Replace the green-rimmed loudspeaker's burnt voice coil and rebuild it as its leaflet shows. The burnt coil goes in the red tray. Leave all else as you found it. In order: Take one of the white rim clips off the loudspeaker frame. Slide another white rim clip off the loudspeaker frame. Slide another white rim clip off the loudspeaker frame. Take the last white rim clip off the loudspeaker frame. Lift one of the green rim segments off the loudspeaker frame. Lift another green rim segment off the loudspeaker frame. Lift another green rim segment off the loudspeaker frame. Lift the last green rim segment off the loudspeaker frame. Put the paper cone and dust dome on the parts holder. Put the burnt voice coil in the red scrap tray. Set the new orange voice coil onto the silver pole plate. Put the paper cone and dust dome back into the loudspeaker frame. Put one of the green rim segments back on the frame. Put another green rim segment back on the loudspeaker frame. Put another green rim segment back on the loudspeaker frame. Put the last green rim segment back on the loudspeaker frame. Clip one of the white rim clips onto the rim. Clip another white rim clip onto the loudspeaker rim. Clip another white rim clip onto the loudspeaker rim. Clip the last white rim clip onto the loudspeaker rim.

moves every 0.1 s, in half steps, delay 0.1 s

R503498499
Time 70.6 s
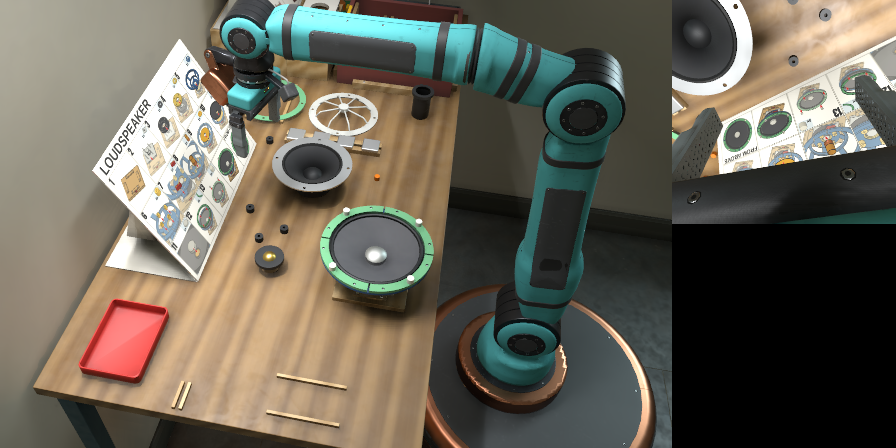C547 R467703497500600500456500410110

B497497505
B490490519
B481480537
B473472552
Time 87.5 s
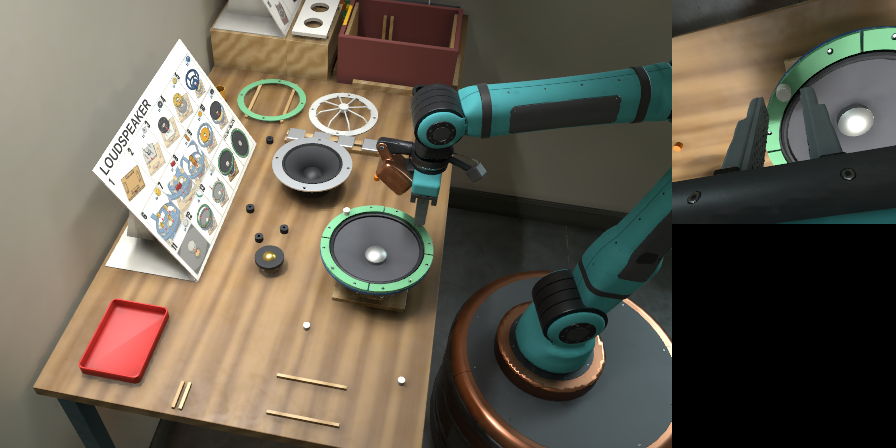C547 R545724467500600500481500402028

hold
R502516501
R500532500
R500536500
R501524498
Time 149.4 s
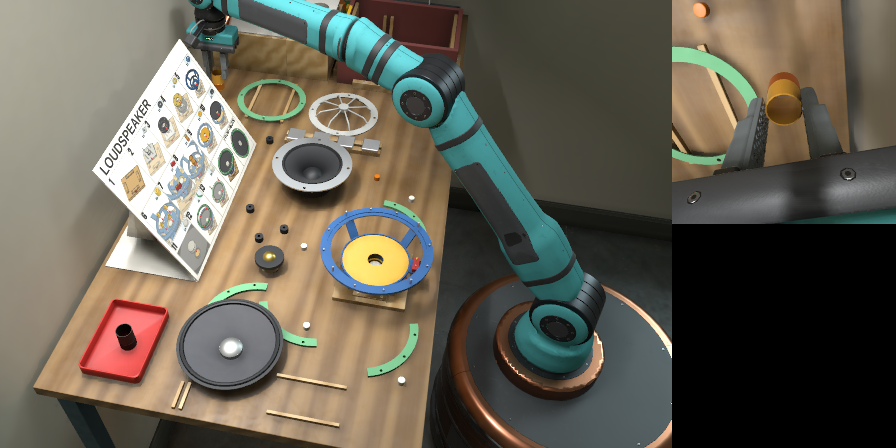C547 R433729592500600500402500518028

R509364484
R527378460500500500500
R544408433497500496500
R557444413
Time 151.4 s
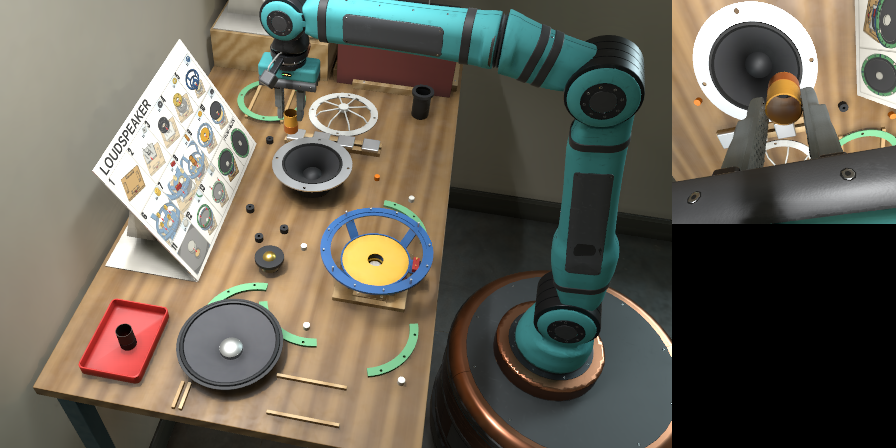C547 R485707513500600500402500518028

R578504379
R580504380
R580504380
R579504382
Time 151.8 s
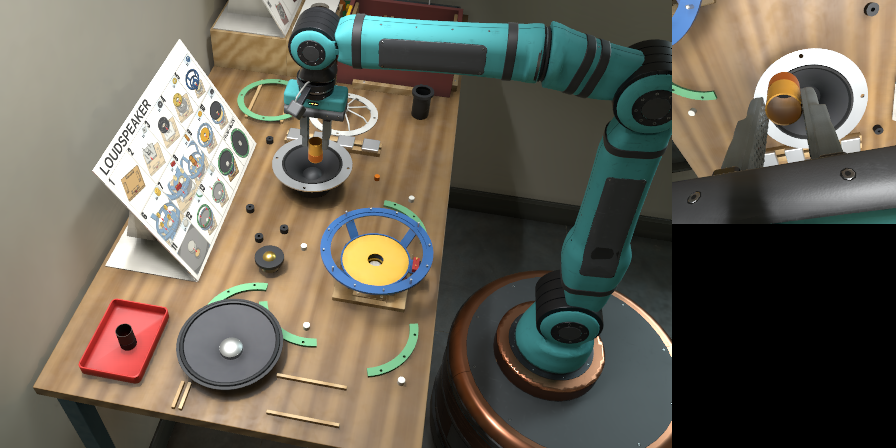C547 R498708492500600500402500518028

R579504382
R579504382
R579506382
R578514383
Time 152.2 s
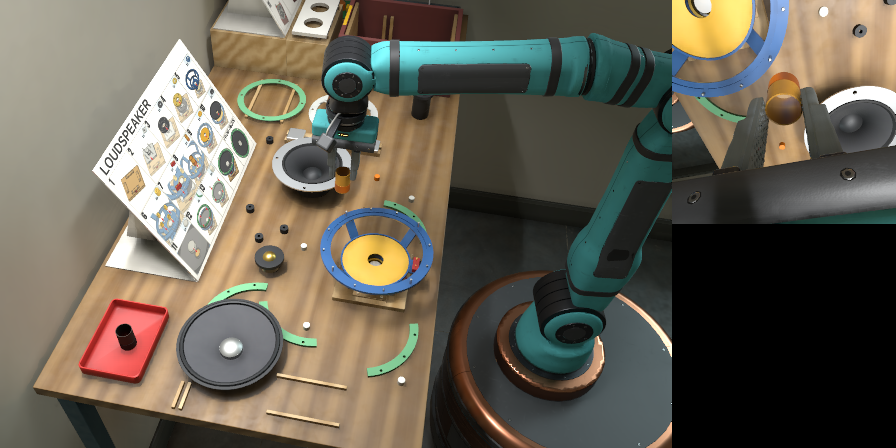C547 R511709472500600501402499518028

R573532389
R557564413
R540592440
R520598468
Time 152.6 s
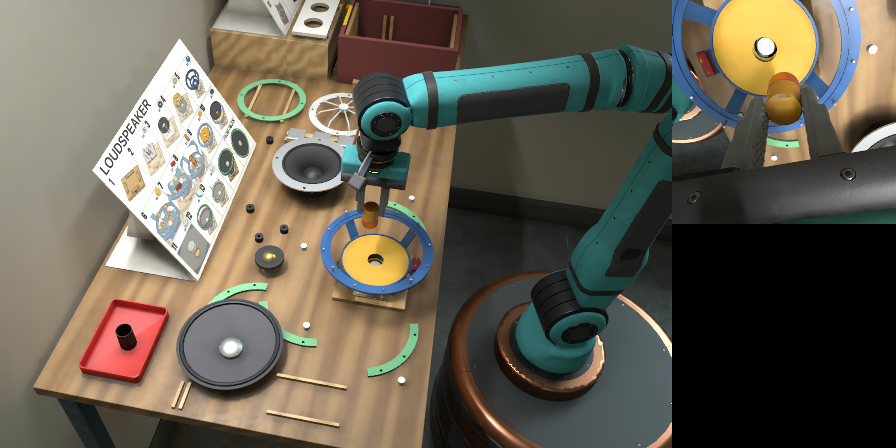C547 R522716455500600501402499518028

R510584485
R505550496
hold
hold
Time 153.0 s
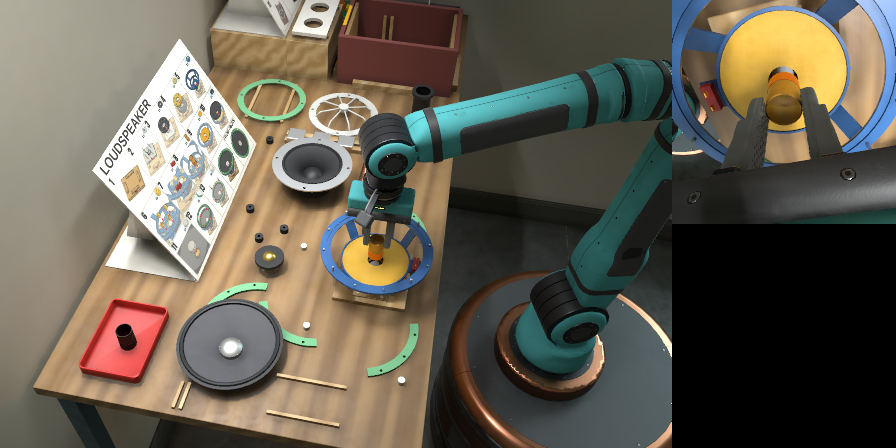C547 R524730453500600500402500518028

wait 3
R502498501
R504500502
hold
hold
R502498501
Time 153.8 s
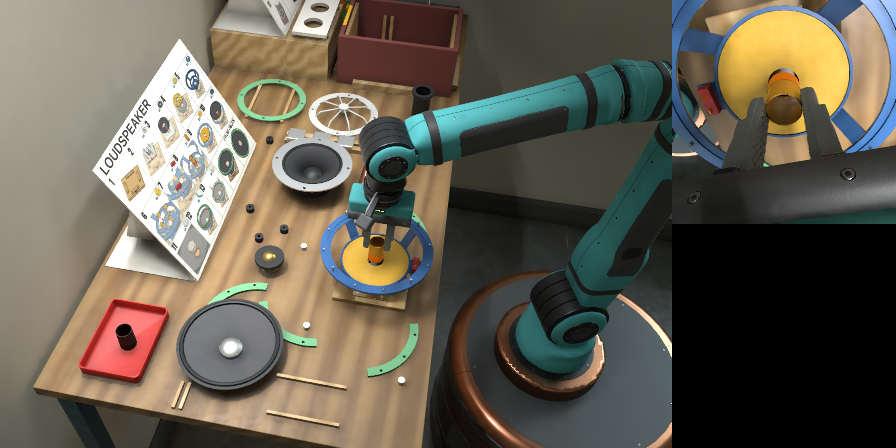C547 R524730453500600500402500518028

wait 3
R502502501
R502508501
R502512501
R501512498
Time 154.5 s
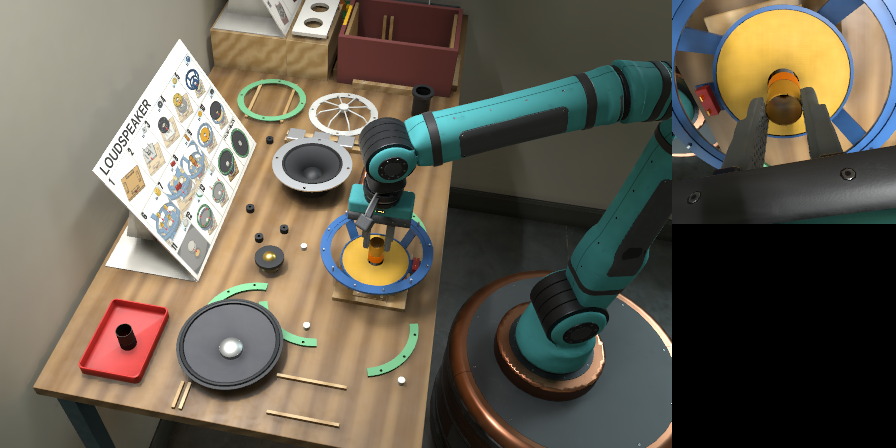C547 R524731453500600500402500518028

R501512498
R503512499
R502514501
R502512501
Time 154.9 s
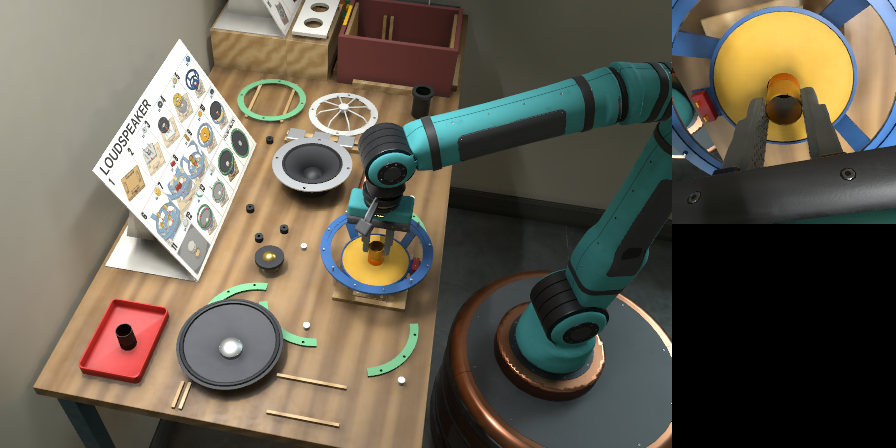C547 R524734453500600500402500518028

R502512501
R502512501
R503512499
hold
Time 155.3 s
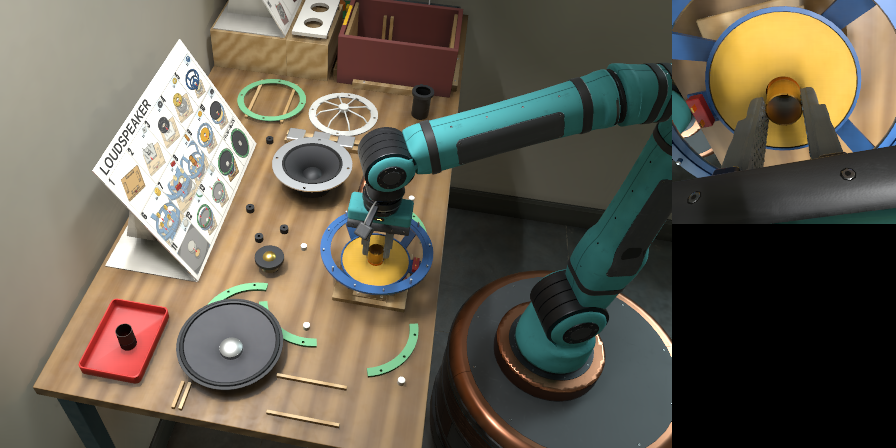C547 R524736453500600500402500518028

R503504499
R502502501
R502504501
R500506500
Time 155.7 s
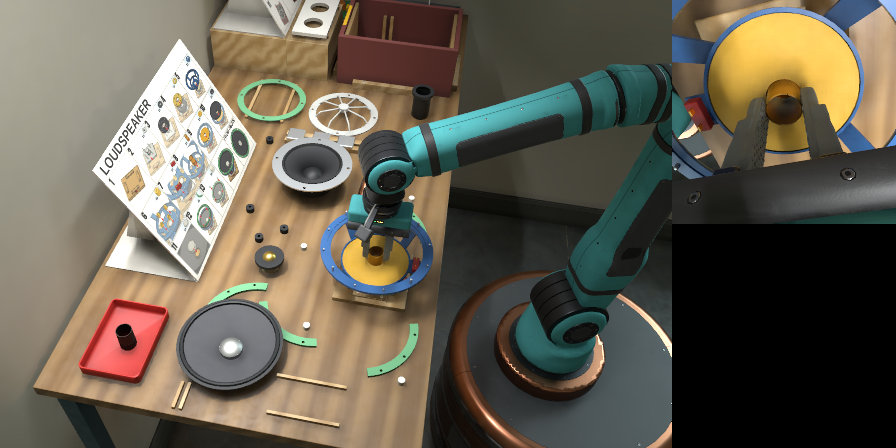C547 R524737453500600500402500518028

R500510500
R502512501
R502512501
R502508501
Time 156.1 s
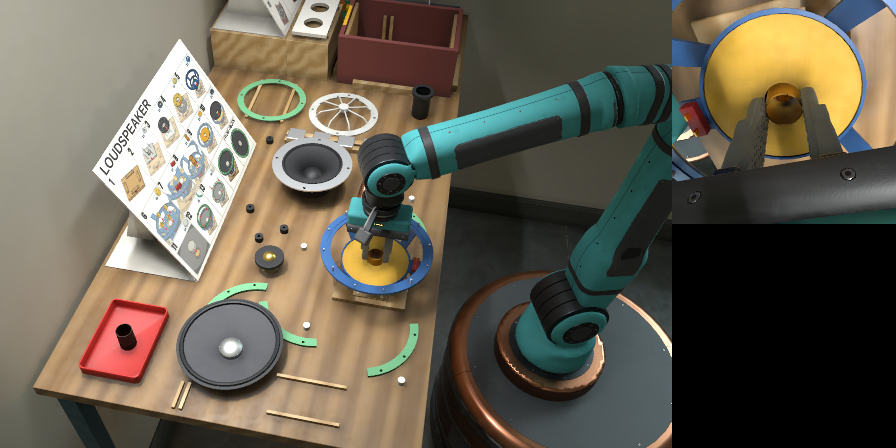C547 R524740453500600500402500518028

hold
hold
hold
R503500499500500500516
hold
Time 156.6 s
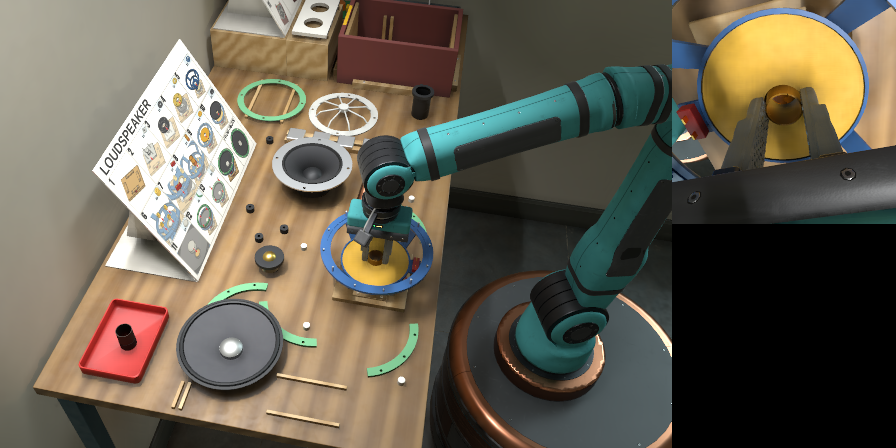C547 R524740453500600500402500518030

hold
hold
R502490501
R502476501
R500452500
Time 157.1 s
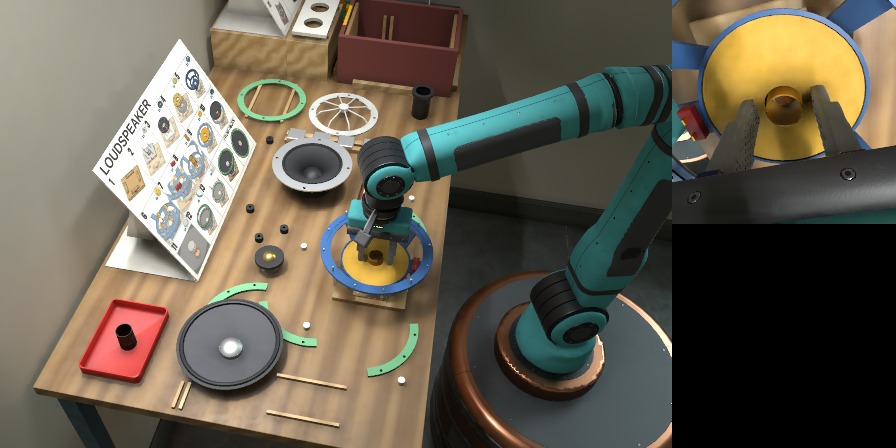C547 R524740453500600500402500518044

R498424499500498500500
R485404490500488500500
R460400473500470500500
R429418454500450500505
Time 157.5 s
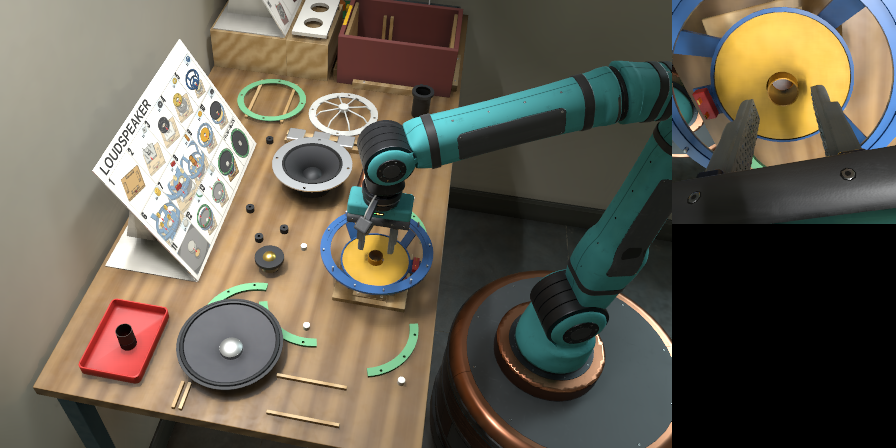C547 R523728452500600500401500515044

R404448438500434500500
R389476427500424500500
R382494424500418500500
R381506423500416500500
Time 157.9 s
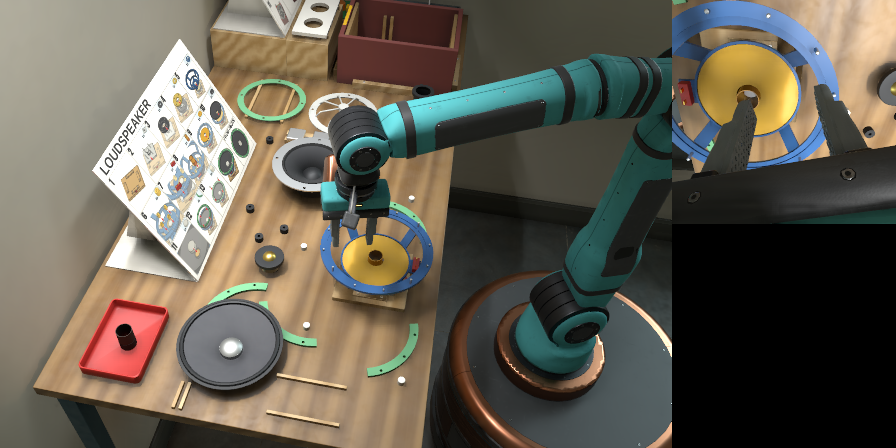C547 R507719442500600500403500478049

R381518423499416502500
R382530424499418502500
R386542425499420502500
R388550426499422502500
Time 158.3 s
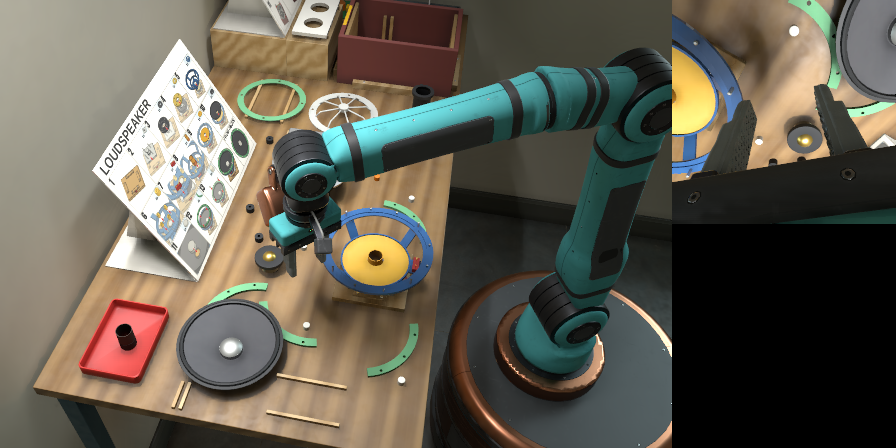C547 R487722429500600501424501435049

R388556429497422501500
R392562431497424501500
R398572437499430502500
R417580447499442502500
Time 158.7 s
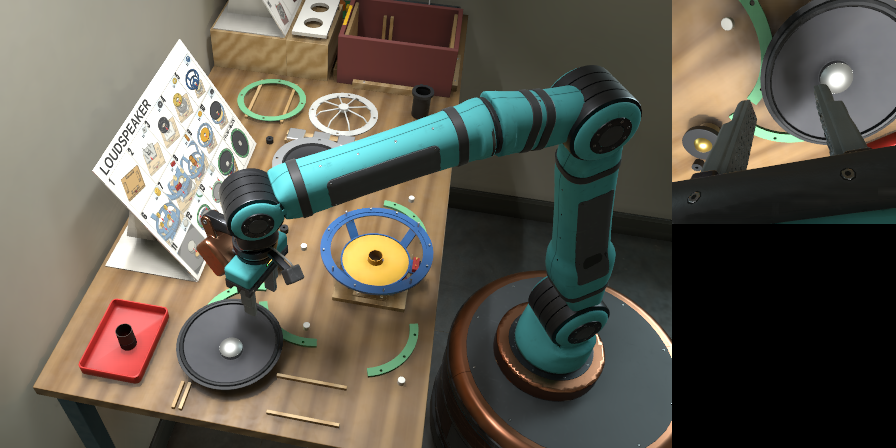C547 R468732417500600500460500408049

R446580466499462502500
R471566482499478502500
R489538494
R498516499
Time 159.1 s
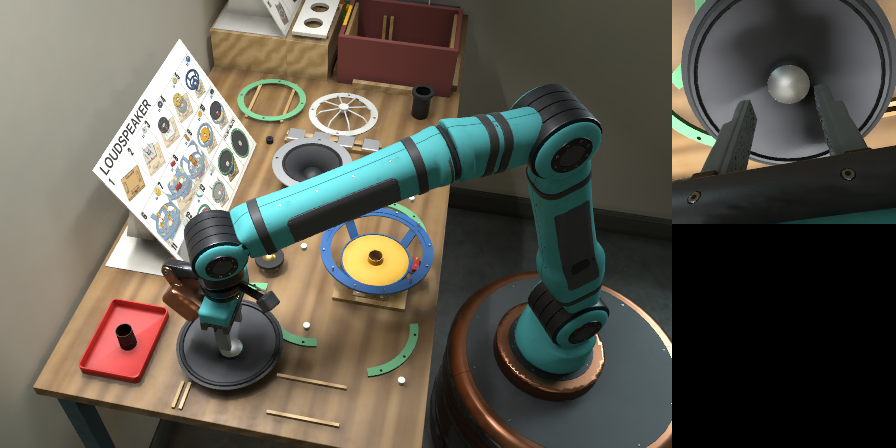C547 R459745411500600500481500402049

hold
hold
hold
R502518501
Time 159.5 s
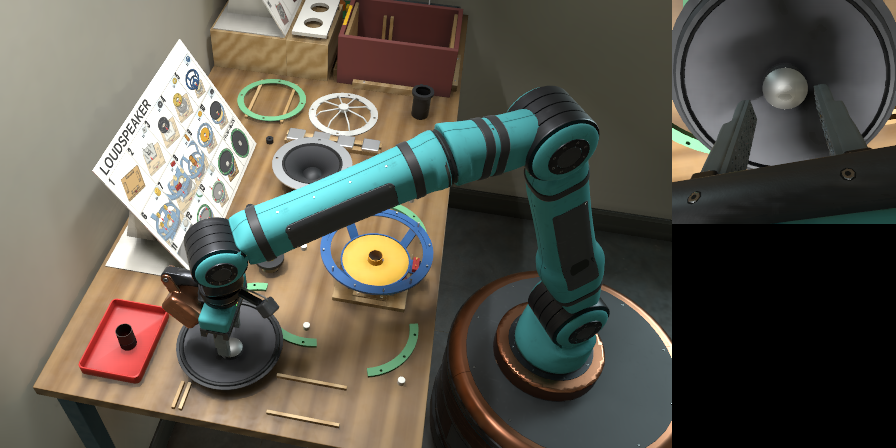C547 R458746410500600500482500402049

R503538499
R503542499
R502528501
R502510501
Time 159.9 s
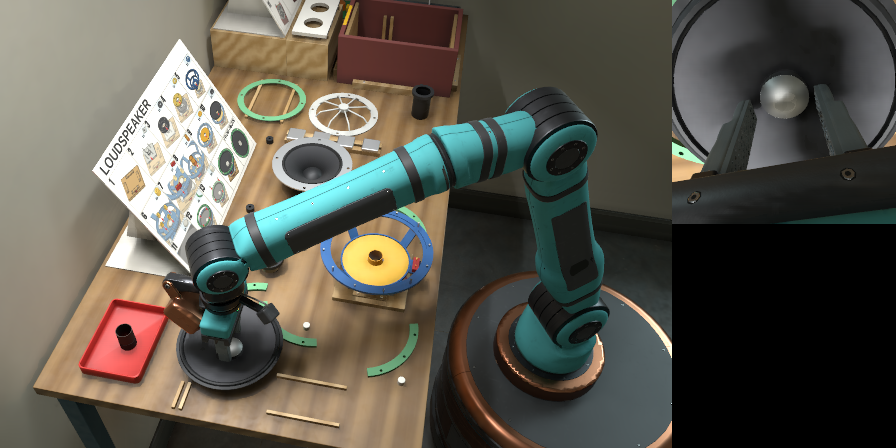C547 R458752410500600500482500402049

hold
R502498501
R502498501500500500484
hold
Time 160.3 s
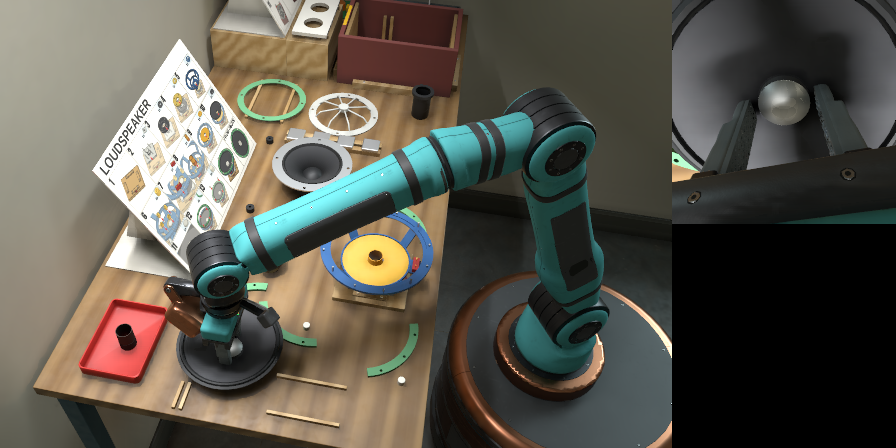C547 R458752410500600500482500402049

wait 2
R502498501500500500492
hold
R502494501
R502486501
R507466504
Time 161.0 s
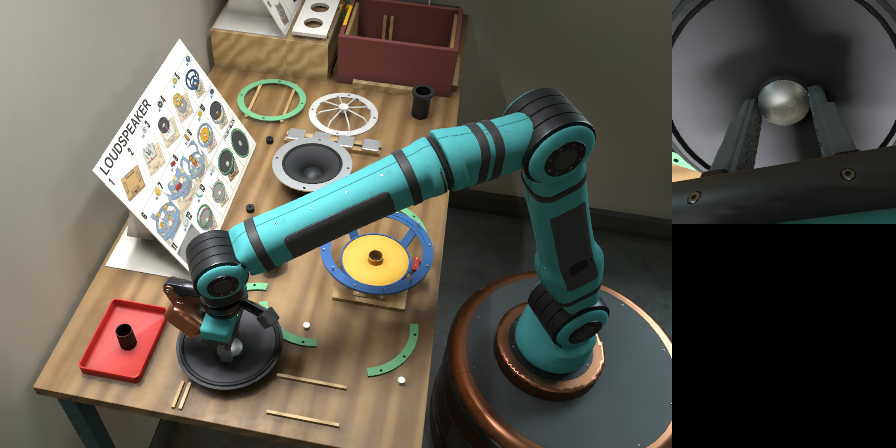C547 R458752410500600500482500402040

R513438509
R531416519
R554406534
R574406548
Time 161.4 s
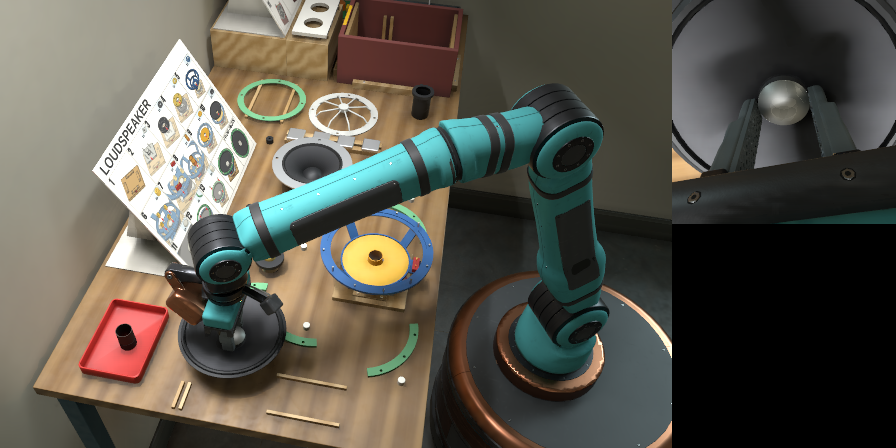C547 R462741413500600500482500402040

R586412555
R592418558
R594424561
R598430563
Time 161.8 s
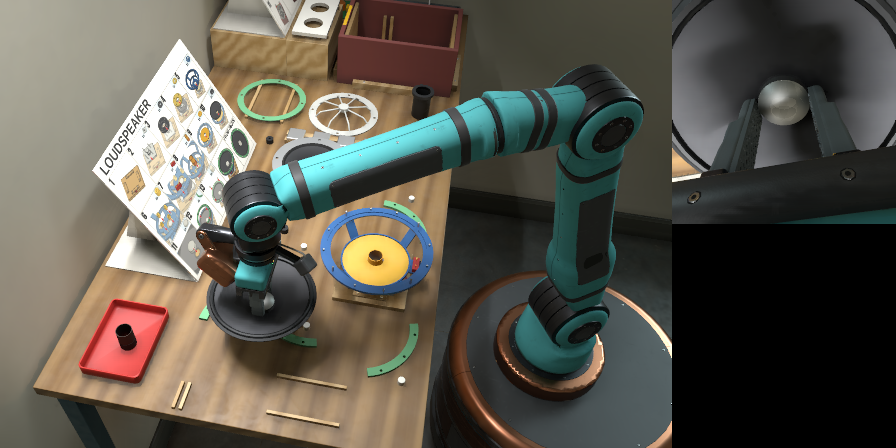C547 R477727422499600500482500402040

R603438566
R606450568
R610462570
R611474573
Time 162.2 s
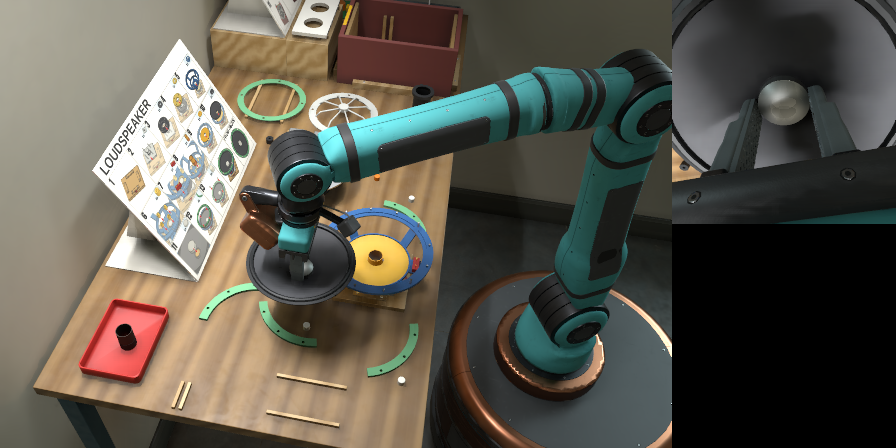C547 R494718433499600500482500402040

R613486572
R613496572
R613506572
R601528565
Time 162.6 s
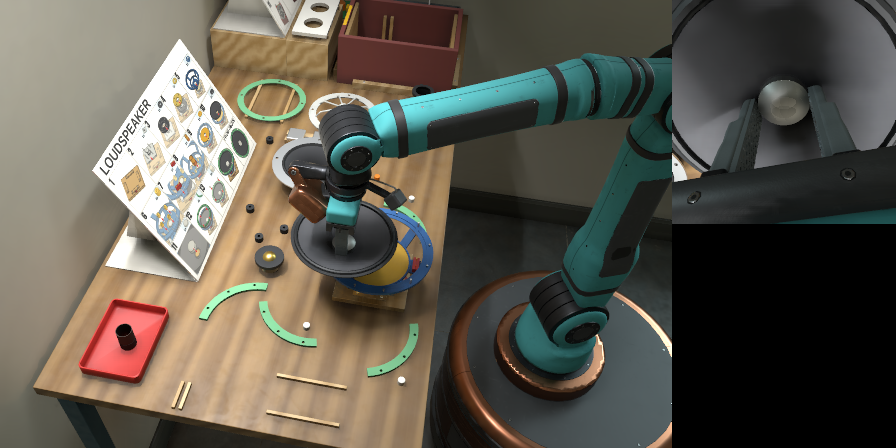C547 R513717445499600500482500402040

R583560553
R556582535
R531584519
R514562508
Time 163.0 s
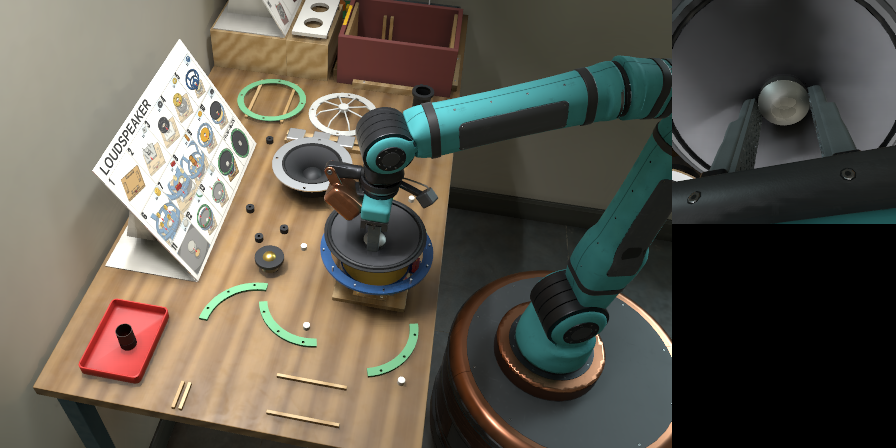C547 R523729453500600500482500402040

R506534501500500500500
hold
hold
hold
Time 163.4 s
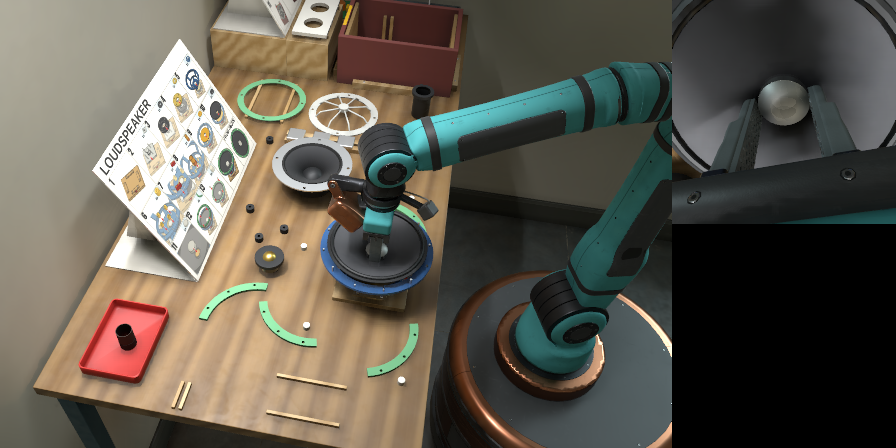C547 R524733453500600500482500402040

hold
R500500500
R500502500
R500506500
R502510501
R503510499
R503510499
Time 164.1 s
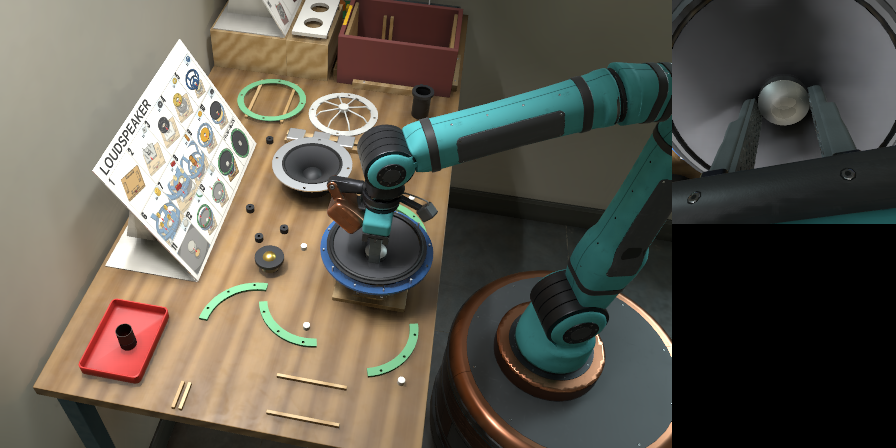C547 R524735453500600500482500402040

R503510499
R502508501
hold
hold
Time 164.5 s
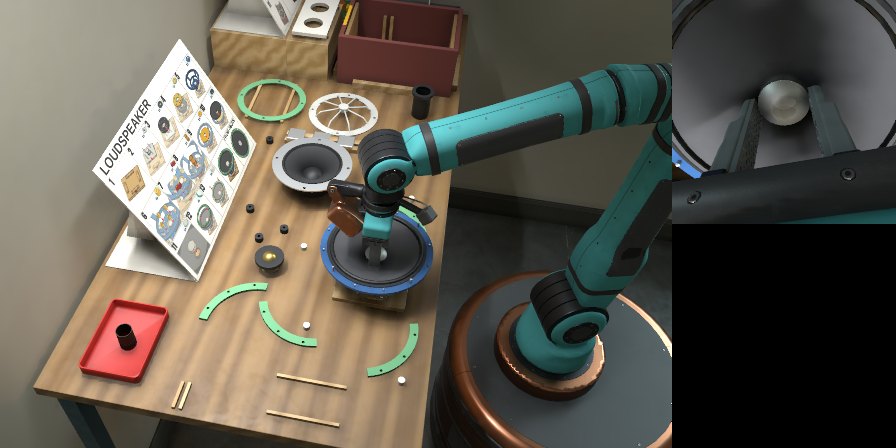C547 R524737453500600500482500402040

R503500499
hold
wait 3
R502498501500500500510
R502498501500500500509
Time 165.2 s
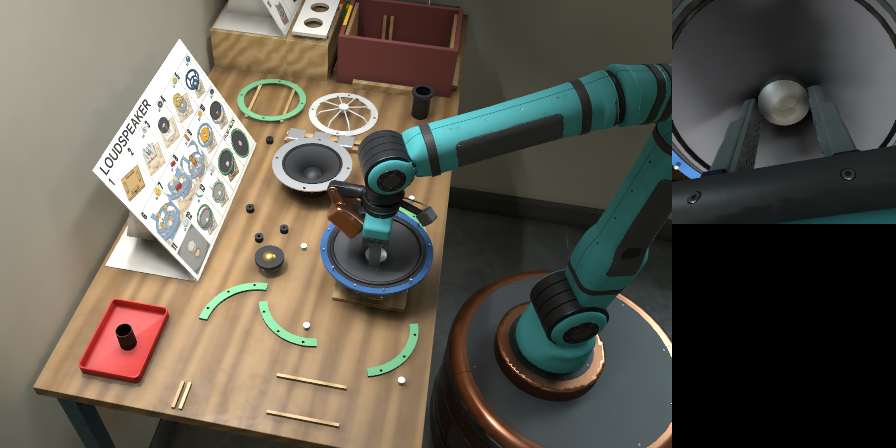C547 R524737453500600500482500402040

hold
hold
hold
R503488499
R502472501
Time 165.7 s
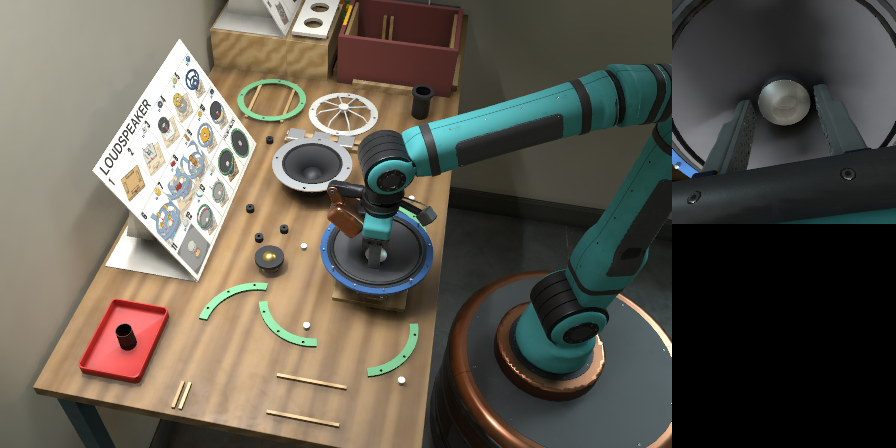C547 R524737453500600500482500402049

R506442506500504500500
R510418515500508500500
R524414539500522500500
R537426562500534500500
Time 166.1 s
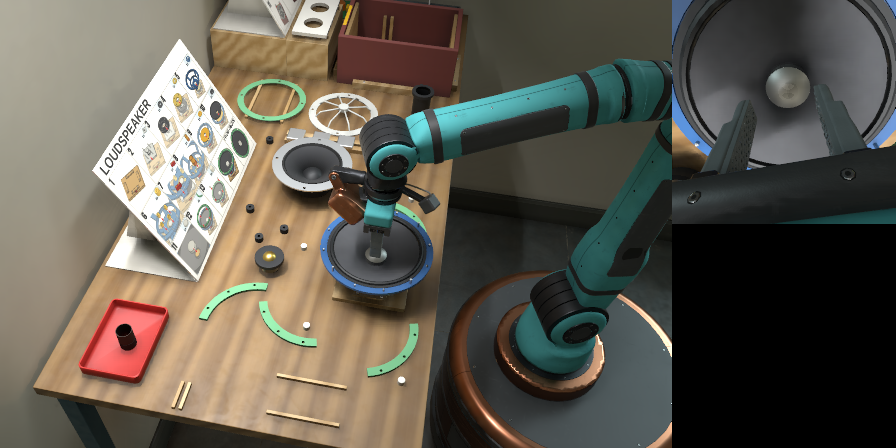C547 R525726455500600500477500403049

R547454581500544500500
R549476584500546500477
R550492587500548500500
R552500588500548500500
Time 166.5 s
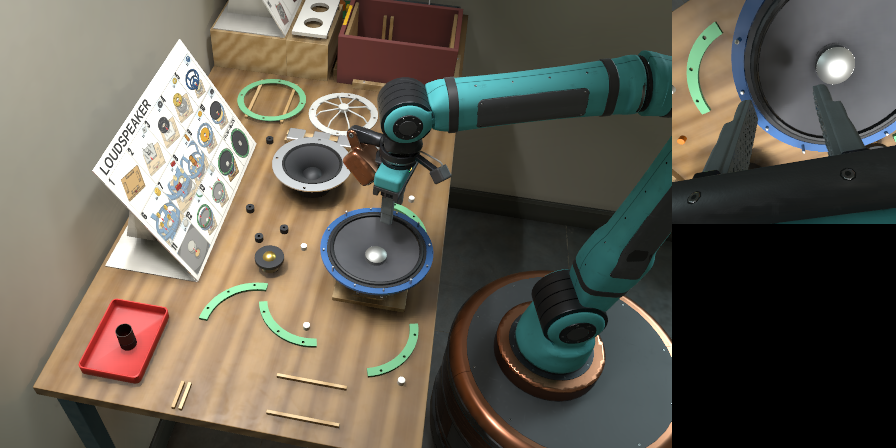C547 R533720469500600499453499412026

R552512588501548498500
R552528588503548499500
R549556584503546499500
R546582578503544499500
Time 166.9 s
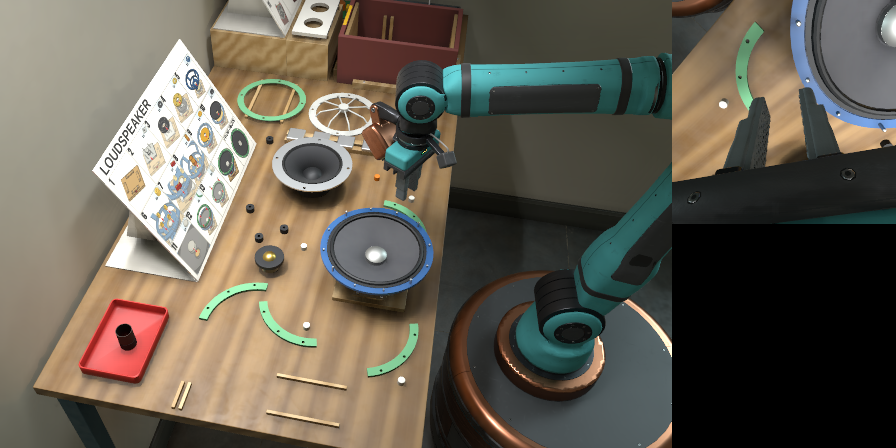C547 R541724483500600499430499428026

R541608566503538499500
R533620552502530501500
R524612536502520501500
R513590521
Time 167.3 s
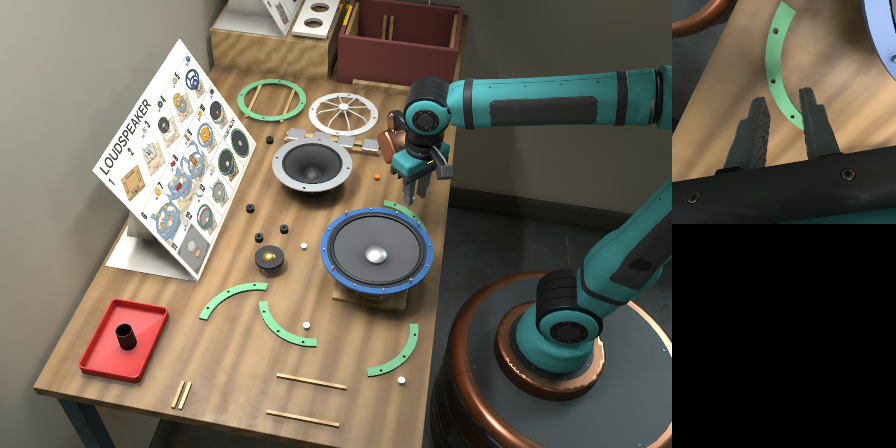C547 R546742493500600499418499443026

R507556508
R504526502
hold
R502500501500500500500
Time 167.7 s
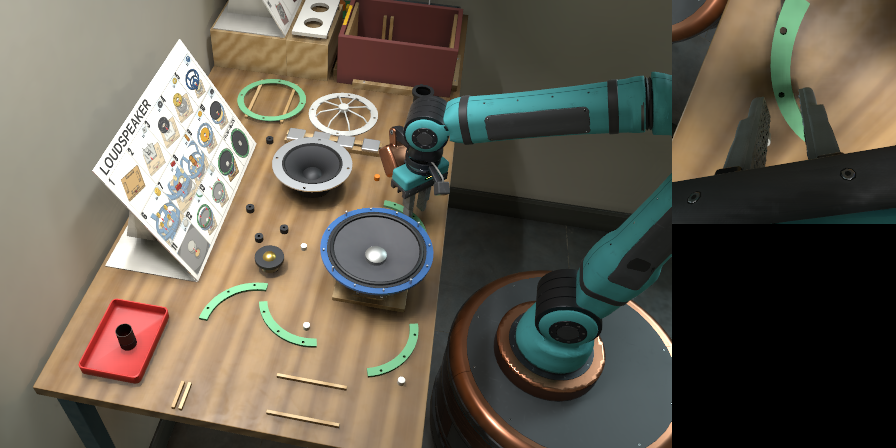C547 R547750494500600500417500444026

hold
hold
R501510498
R501520498
R501524498
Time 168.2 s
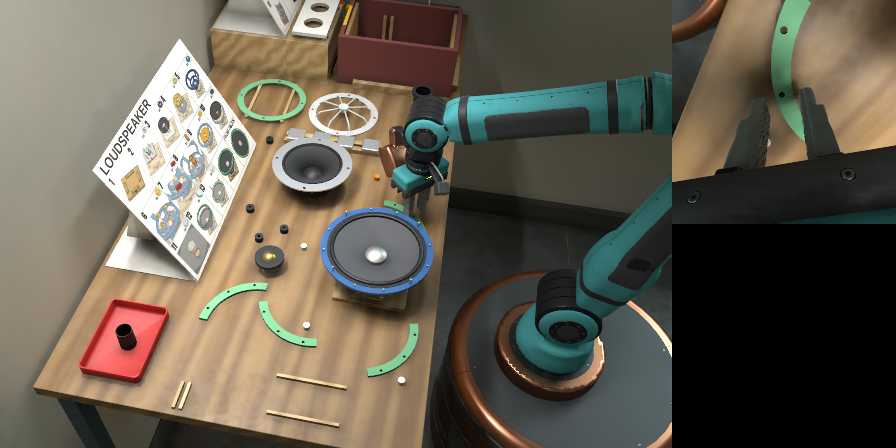C547 R547751494500600500417500444026

R503518499
hold
hold
R500500500
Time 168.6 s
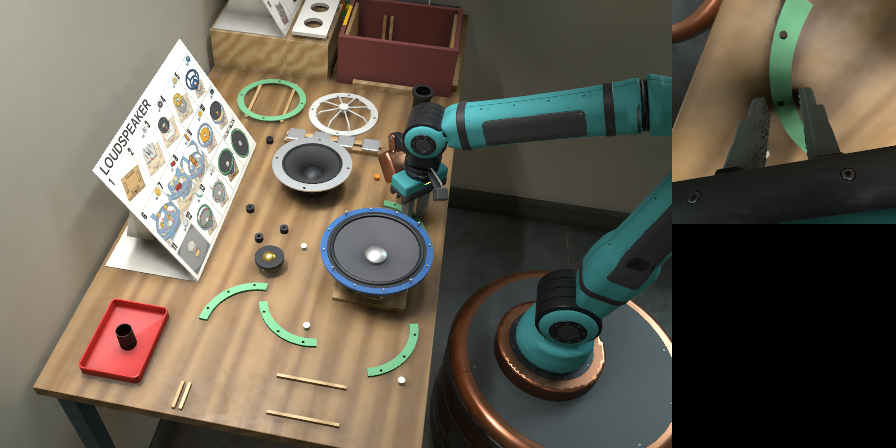C547 R547754494500600500417500444026

R500500500500500500474
hold
hold
R503498499
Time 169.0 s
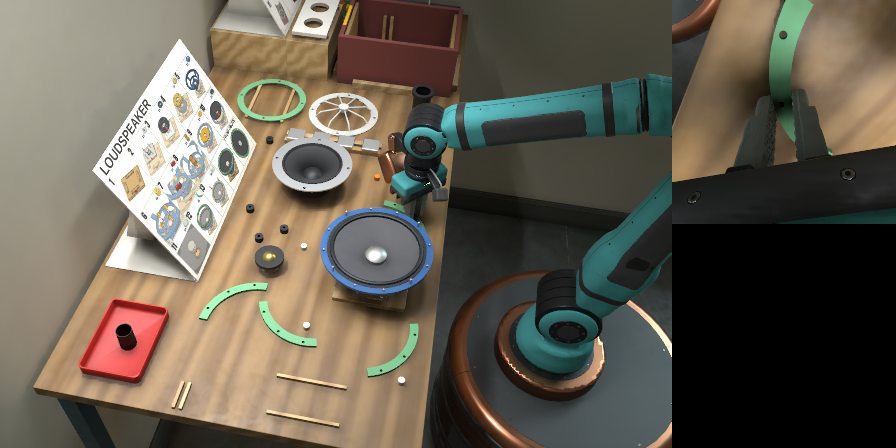C547 R547754494500600500417500444015

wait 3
R502490501
R501478498
R500448496
R500418488
